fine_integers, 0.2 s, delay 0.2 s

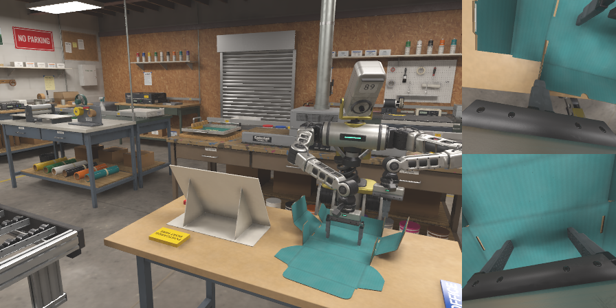R 497 21 15, 1 0 -100, -10 -100 0, 110. L 362 166 87, 11 -2 -99, -14 -99 0, 0. Base. Camera 1745 99 638, -89 -40 -23, -41 91 0
49692,2148,1482,31375,-1527,161,10973,36239,16637,8744,31207,-2232,1707,0,0,0,0

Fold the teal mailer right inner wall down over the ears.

49553,2126,84,31388,-1421,59,11000,40846,16028,8491,31046,-2225,2722,0,-1,-6,-3
